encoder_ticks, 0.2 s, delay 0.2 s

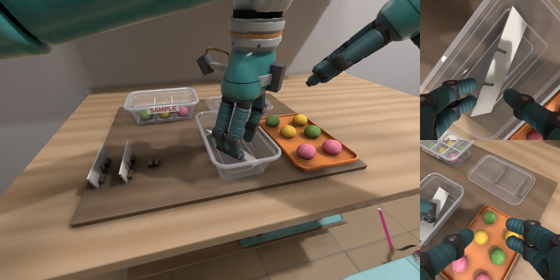R joints 18 65 2 126 70 -71 94, 452 -291 144, 52 36 -78, 57 -82 1, 37, tips 0 -27 146, 12 26 147, -12 26 147. L joints 79 4 -57 78 -123 100 26, 413 -134 53, 5 -3 -100, 60 -80 5, 30, tips 0 24 145, 12 -23 147, -12 -23 147. Torso joints 468. Base. Head -14 36. Camera 192 -22 232, 78 -20 -59, -25 -97 0
2255,2792,2070,3482,2848,1237,3117,37,0,-27,146,12,26,147,-12,26,147,2945,2095,1394,2930,649,3182,2349,30,0,24,145,12,-23,147,-12,-23,147,468,0,0,2048,1886,2459

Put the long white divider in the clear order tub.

2254,2792,2070,3482,2848,1237,3117,37,0,-27,146,12,27,146,-12,27,146,2938,2097,1388,2926,645,3172,2345,30,0,24,145,12,-23,147,-12,-23,147,468,0,0,2048,1885,2457
